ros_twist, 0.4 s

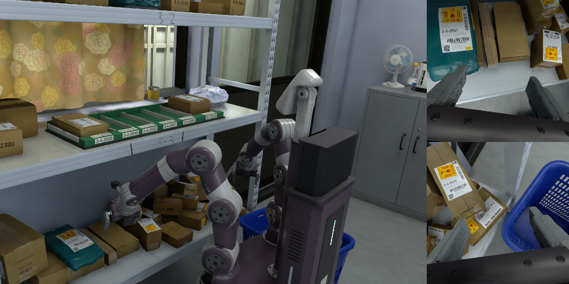R 392 -411 214, 32 -46 -83, -81 -58 1, 94. L 456 265 225, 58 -22 -79, -34 -94 1, 94. Base. Camera -564 1039 956, 60 -74 -31, -76 -64 7

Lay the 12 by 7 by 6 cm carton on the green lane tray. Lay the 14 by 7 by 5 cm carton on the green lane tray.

right_twist: {linear: {x: 0.196, y: 0.126, z: 0.010}, angular: {x: -0.06, y: -0.27, z: 0.50}}
right_gripper: {position: 0.094}
left_twist: {linear: {x: 0.225, y: -0.231, z: -0.058}, angular: {x: 0.06, y: -0.22, z: 0.29}}
left_gripper: {position: 0.094}
cmd_vel: {linear: {x: 0.000, y: 0.000}, angular: {z: 0.000}}
